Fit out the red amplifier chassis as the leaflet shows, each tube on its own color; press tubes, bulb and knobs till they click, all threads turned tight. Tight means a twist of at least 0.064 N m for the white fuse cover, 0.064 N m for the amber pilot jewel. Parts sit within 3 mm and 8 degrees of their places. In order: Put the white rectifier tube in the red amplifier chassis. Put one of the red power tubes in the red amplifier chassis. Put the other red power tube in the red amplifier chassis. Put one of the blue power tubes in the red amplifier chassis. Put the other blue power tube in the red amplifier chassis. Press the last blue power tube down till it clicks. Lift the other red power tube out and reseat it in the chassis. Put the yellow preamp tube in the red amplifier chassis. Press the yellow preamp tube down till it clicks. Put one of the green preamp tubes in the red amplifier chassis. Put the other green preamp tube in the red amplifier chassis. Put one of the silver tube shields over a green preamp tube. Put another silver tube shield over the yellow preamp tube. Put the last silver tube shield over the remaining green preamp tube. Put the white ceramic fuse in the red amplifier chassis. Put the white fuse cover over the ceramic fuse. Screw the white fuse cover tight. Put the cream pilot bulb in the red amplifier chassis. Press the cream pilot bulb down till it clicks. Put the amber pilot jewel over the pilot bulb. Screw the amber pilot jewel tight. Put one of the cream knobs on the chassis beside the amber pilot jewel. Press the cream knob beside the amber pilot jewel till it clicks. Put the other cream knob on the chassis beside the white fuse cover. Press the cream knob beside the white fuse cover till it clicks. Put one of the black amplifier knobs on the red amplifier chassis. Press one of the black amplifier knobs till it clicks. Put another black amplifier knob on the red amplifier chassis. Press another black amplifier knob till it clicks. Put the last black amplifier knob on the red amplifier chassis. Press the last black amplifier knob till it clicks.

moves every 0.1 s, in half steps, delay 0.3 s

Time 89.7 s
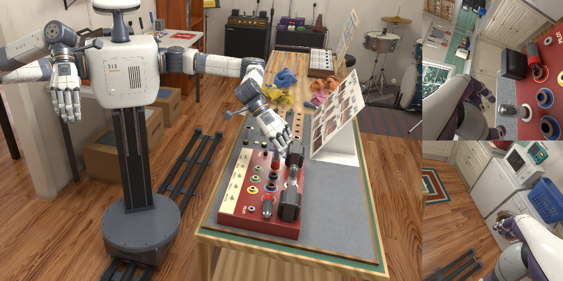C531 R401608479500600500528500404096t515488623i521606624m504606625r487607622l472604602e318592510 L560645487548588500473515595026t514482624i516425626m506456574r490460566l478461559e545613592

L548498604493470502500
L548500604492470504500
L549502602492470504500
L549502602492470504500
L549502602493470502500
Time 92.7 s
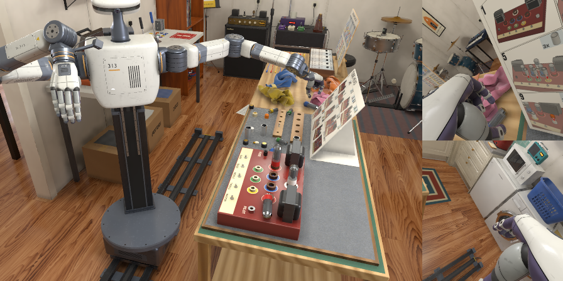C531 R401608479500600500528500404096t515488623i521606624m504606625r487607622l472604602e318591510 L632661644515598514410520461025t515481624i515426625m506456574r490460566l478461559e530610669

L518556538496478501500
L510546520498484499500
L504528506498492499500
hold
hold
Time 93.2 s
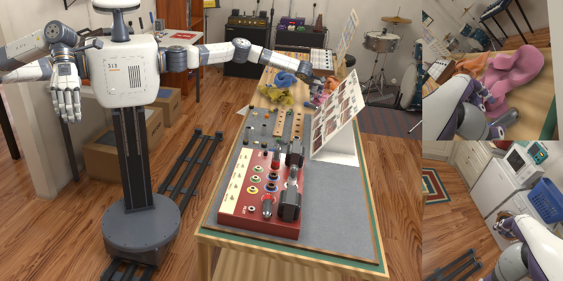C531 R402608479500600500528500404096t515488623i521606624m504606625r487607622l472604602e318591510 L641677662509599511425514436025t515481624i515426625m506456574r490460566l478461559e538613657

hold
L497514501502498501500
L497530503502496501500
L499538502502496501500
L500534500
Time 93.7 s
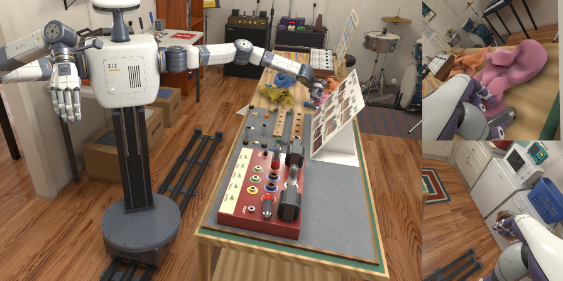C531 R401608479500600500528500404096t515488623i521606624m504606625r487607622l472604602e318591510 L641679663509599510426514434025t515481624i515426625m506456574r490460566l478461559e538613656

L500520500
hold
hold
hold
hold
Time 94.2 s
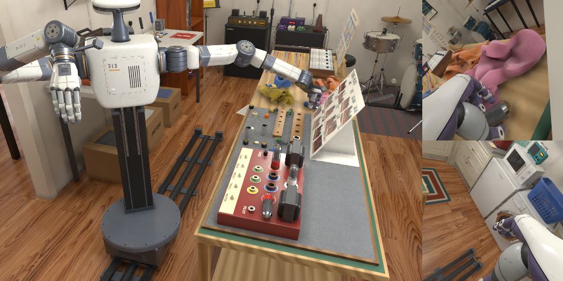C531 R402608479500600500528500404096t515488623i521606624m504606625r487607622l472604602e318591510 L641686663508599512428514432025t515481624i515426625m506456574r490460566l478461559e540614652

Lt500496500i500504500
hold
Lt500496500i500504500
Lt500496500i500504500
Li500504500
Lt500497500i500504500
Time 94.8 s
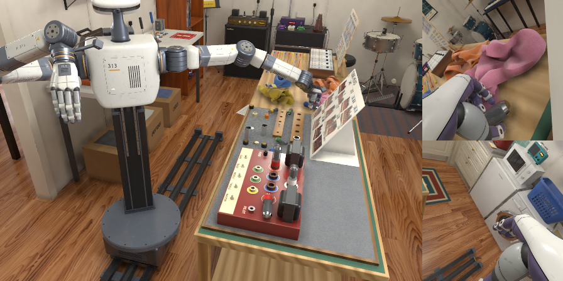C531 R402608479500600500528500404096t515488623i521606624m504606625r487607622l472604602e318591510 L641686663508599512428514432021t515478624i515429625m506456574r490460566l478461559e540614652

Lt500496500i500501500
Lt500498500i500502500
Lt501494499i501507499m500500498r500500498l501500499
Lt501491497i502511497m500500497r500500497l501500497
Lt500490497i501511497m500500497r500500497
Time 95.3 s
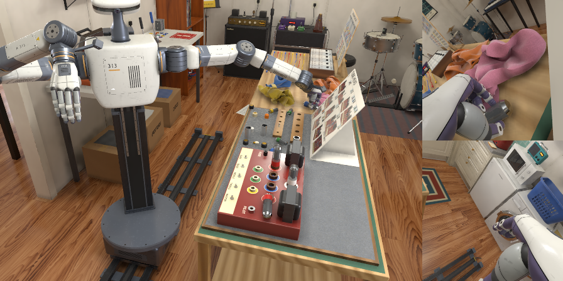C531 R401608479500600500528500404096t515488623i521606624m504606625r487607622l472604602e318591510 L641686663508599512428514432015t515474624i515432625m506456574r490460566l478461559e540614652

Lt501488497i501512497m500500497r500500497l501500497
Lm500500497r500500497
Lm500500497r500500497l501499498
Lm500500497r500500497l500500498
L500496500
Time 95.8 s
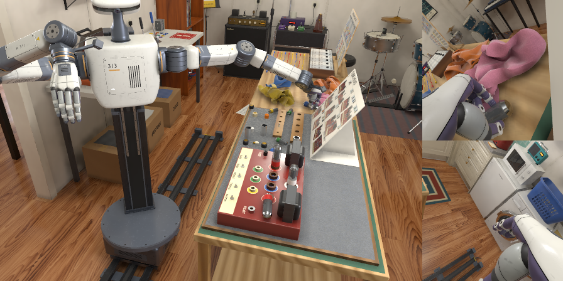C531 R402608479500600500528500404096t515488623i521606624m504606625r487607622l472604602e318591510 L641686663508599512428514432014t515474624i515434625m507456570r490460562l479461556e540614652

L499476497m500500497r500499497l500500498
L496450494496500499500e483502534
L491424484491502495500m500500497l500499499e473496552
L484408473488502492500
L475404457487502489500m500499498r500499499l500499499
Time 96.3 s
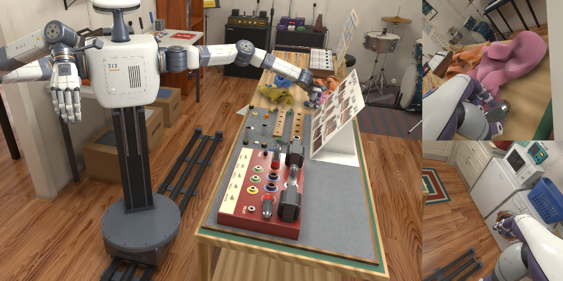C531 R402608479500600500528500404096t515488623i521606624m504606625r487607622l472604602e318591510 L640684663508599512428514432014t515473624i515434625m507456566r490460558l479461553e540614653

L470410442483502488500
L465418430481504487500
L462426423481504487500r499498499l500499500
L457438417481504487500
L455446412481504489500e486510516
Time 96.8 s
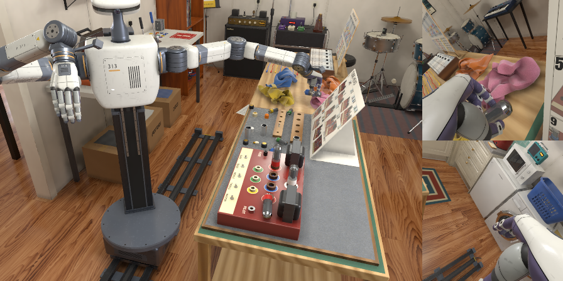C531 R401608479500600500528500404096t515488623i521606624m504606625r487607622l472604602e318591510 L635661652517599500428512432014t515473624i515434625m507455563r490458556l478459551e532612666

L454452407481504489500
L455456405481504489500
L454462403481504489500
L452464402481502489500
L450468402481502489500
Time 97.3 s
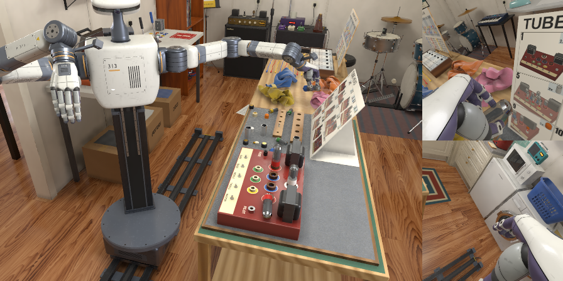C531 R401608479500600500528500404096t515488623i521606624m504606625r487607622l472604602e318591510 L624645628529594482427510433014t515473624i515434625m507455563r490457556l478458551e527613672

L452472402481504487500
L451474400481504487500
L451476400481504489500
L453478400482504490500
L453482400483504488500e525506466
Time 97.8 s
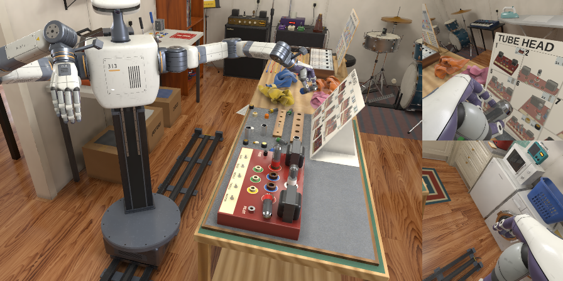C531 R401608479500600500528500404096t515488623i521606624m504606625r487607622l472604602e318591510 L613637605538587468426507433014t515473624i515434625m507455563r490457556l478458551e528613671

L451484400483504488500
L451486400481504489500
L451488400481504489500
L451490400483502488500
L451490398483504488500
